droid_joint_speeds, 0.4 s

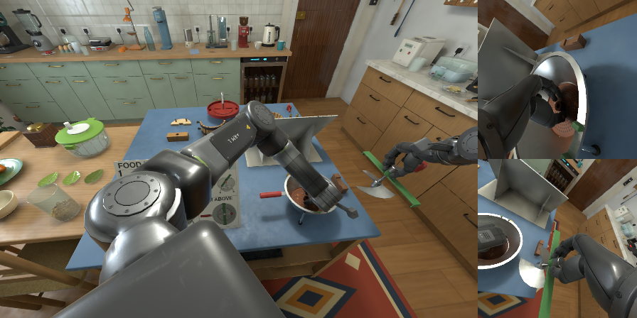R joints 86 5 -78 50 81 -59 -2, 617 53 1066, 0 0 -100, 69 73 0, 14, tips 16 33 124, 23 62 125, 6 62 125, -10 43 56, -22 42 51. L joints 83 26 -124 89 40 -72 105, 509 204 839, -2 24 -97, -93 -36 -7, 30, tips 14 -24 124, 24 -69 125, 6 -68 125, -10 -40 67, -21 -39 59. Torso joints 369. Base. Head 52 45. Camera 29 65 1465, 44 56 -70, 79 -62 0

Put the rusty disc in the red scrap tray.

[0.00, 0.00, 0.00, 0.00, 0.00, 0.00, 0.00, 1.00, 0.000, 0.000, 0.000, 0.000, 0.000, 0.000, 0.000, 0.000, 0.000, 0.000, 0.000, 0.000, 0.000, 0.000, 0.000, 0.00, 0.00, 0.00, 0.00, 0.00, 0.00, 0.00, 0.82, 0.002, -0.006, 0.000, 0.000, 0.012, 0.000, 0.000, 0.016, 0.000, 0.000, 0.000, 0.000, 0.000, 0.000, 0.000, 0.000, 0.000, 0.000, 0.000, 0.00, 0.00]
